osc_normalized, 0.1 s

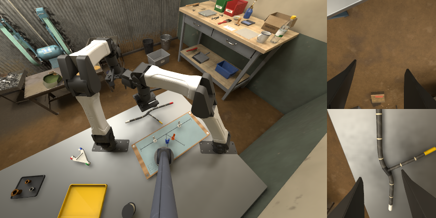R 288 69 112, 11 6 -99, -83 -55 -12, 60. L 398 293 110, -2 1 -100, 0 100 1, 75. Camera -91 1 631, 54 1 -84, 2 -100 0

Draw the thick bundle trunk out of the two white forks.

done
